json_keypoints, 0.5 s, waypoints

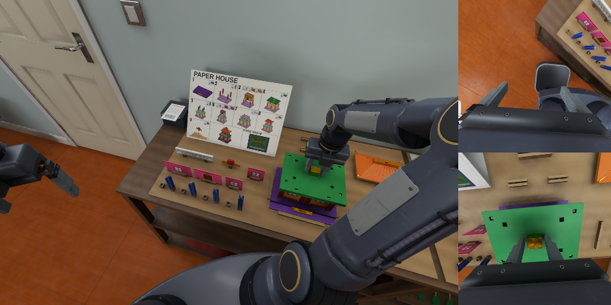R 332 -407 161, 0 0 -100, -55 -83 0, 42. L 324 277 362, 0 0 -100, 0 -100 0, 110. Base. Camera 45 -22 726, 60 -18 -78, -29 -96 0
{"right": {"points": [332.3, -407.4, 281.2, 349.2, -381.4, 161.2, 315.1, -433.0, 161.2]}, "left": {"points": [324.3, 277.4, 481.8, 324.1, 212.5, 361.8, 324.1, 342.5, 361.9]}, "base": [0.0, 0.0, 0.000]}

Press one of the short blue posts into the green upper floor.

{"right": {"points": [332.9, -383.5, 362.2, 346.2, -355.5, 242.2, 320.0, -411.4, 242.2]}, "left": {"points": [324.2, 277.0, 481.9, 324.1, 212.1, 361.8, 324.1, 342.1, 362.0]}}
